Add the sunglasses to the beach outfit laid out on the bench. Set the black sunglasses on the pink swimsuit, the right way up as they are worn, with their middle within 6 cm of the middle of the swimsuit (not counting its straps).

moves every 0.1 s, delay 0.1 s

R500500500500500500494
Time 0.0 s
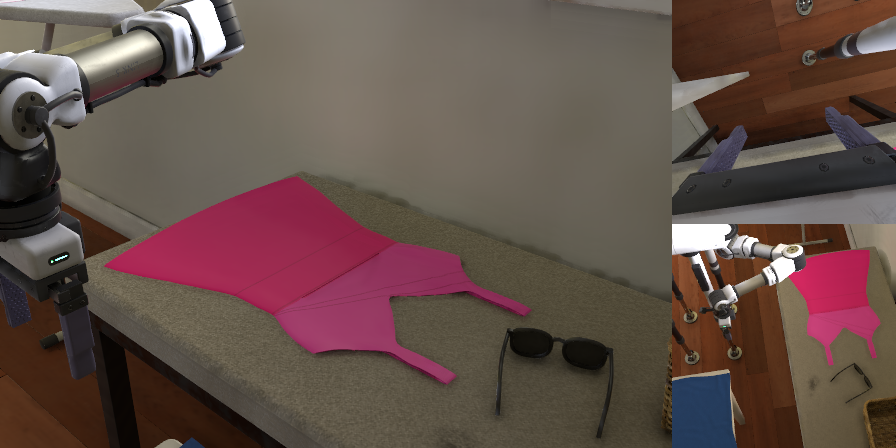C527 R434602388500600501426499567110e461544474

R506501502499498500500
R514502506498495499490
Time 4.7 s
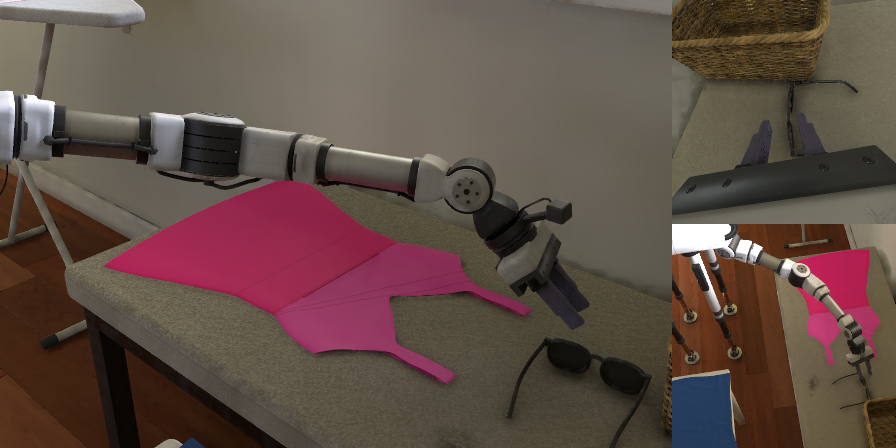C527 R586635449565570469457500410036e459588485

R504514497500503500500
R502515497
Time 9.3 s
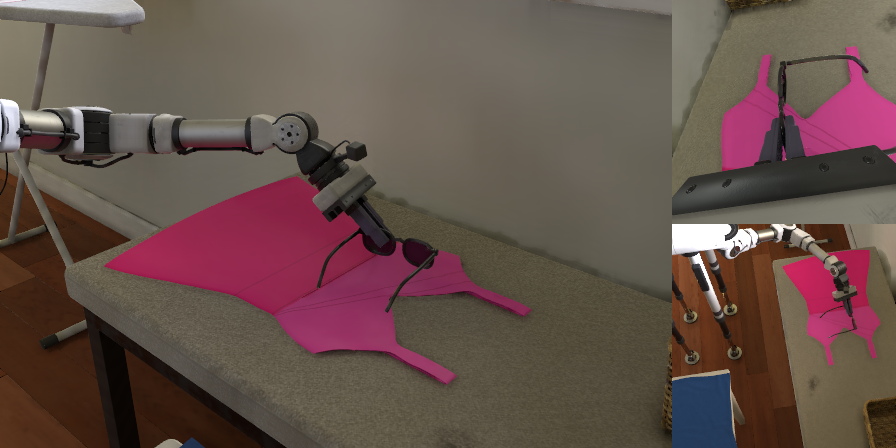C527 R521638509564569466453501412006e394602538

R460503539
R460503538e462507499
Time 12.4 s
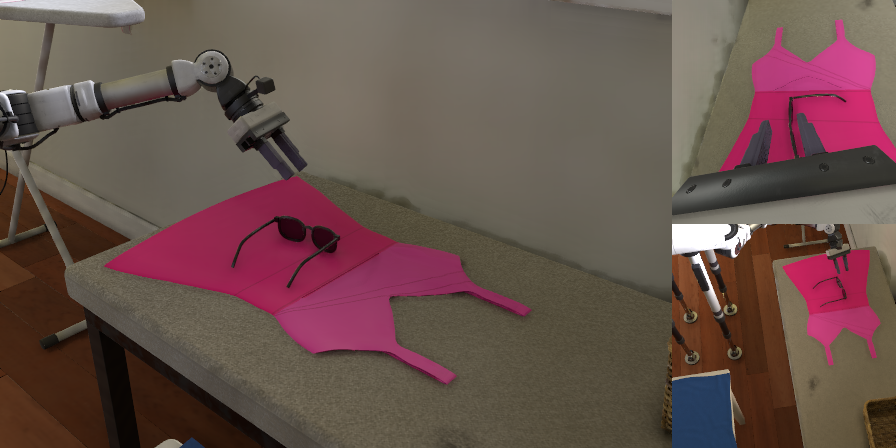C527 R485622543563570466453500412036e361596541

hold
R500500500
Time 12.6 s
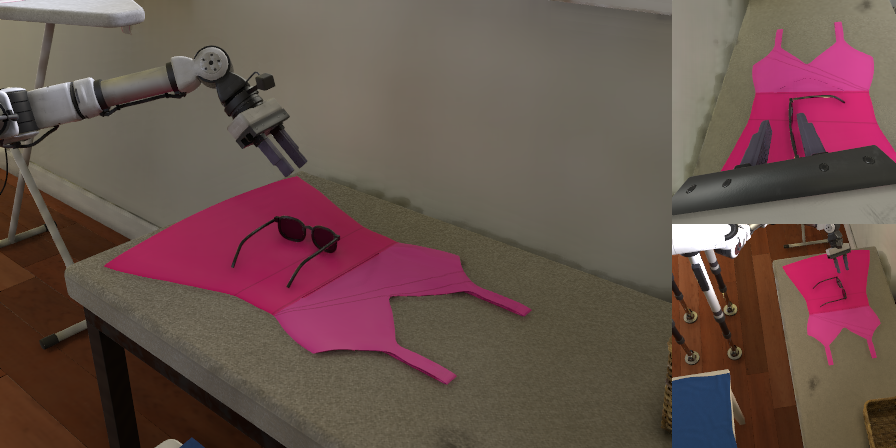C527 R485621543563570466453500412036e362596541

hold
hold
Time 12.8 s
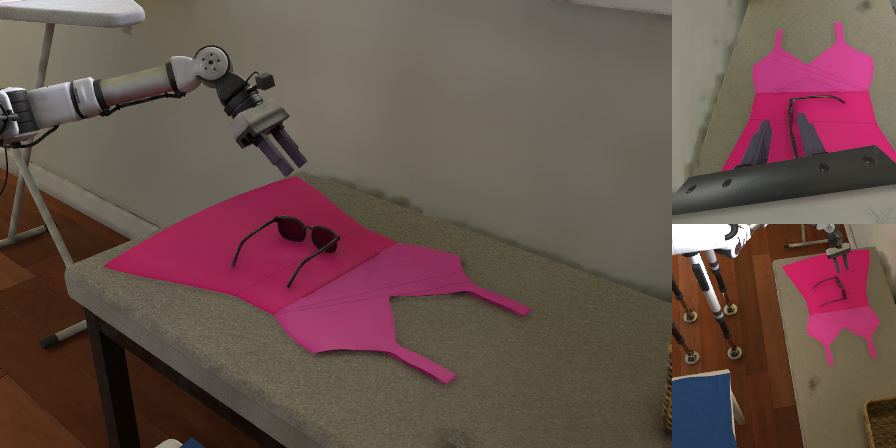C527 R485621543563570466453500412036e361596541

hold
hold
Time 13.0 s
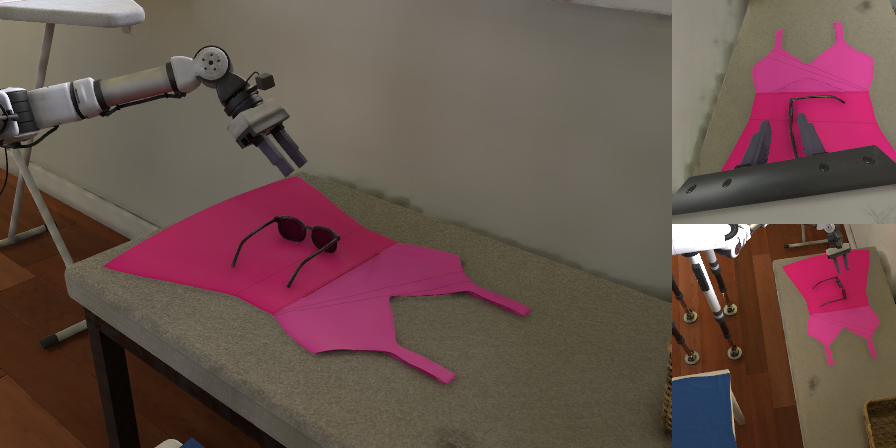C527 R485621543563570466453500412036e361596541

hold
hold
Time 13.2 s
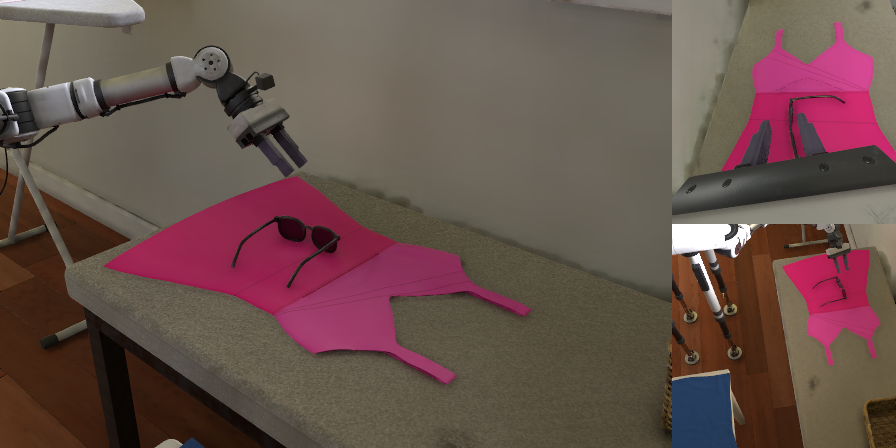C527 R485621543563570466453500412036e361596541

hold
hold
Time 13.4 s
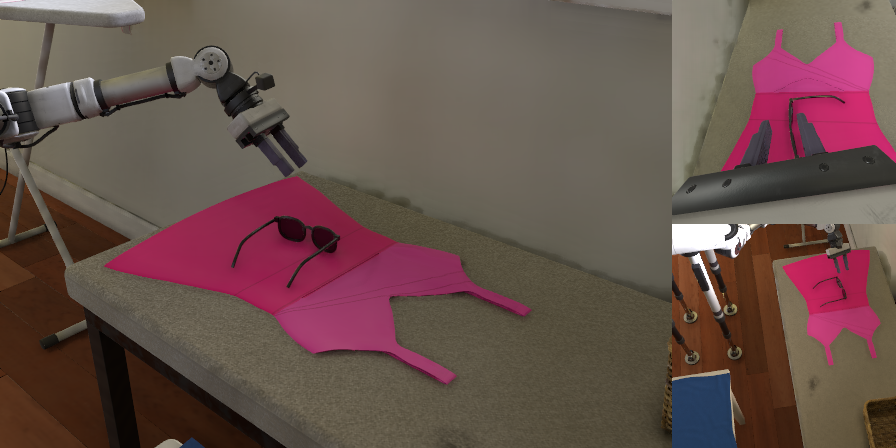C527 R485621543563570466453500412036e361596541

done
